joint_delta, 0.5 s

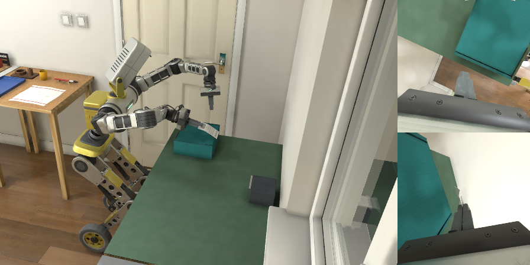R joints 115 21 -111 122 28 -90 22, 514 -46 162, 98 -2 -21, 21 0 98, 0. L joints 117 35 -100 76 113 -85 -40, 538 163 168, 17 -21 -96, -98 -18 -13, 0. Torso joints 221. Base. Camera 793 -1731 1124, -14 85 -51, 98 19 5

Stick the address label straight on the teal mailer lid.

R499384519519551393570500 L500500500499500500500500 B500500500
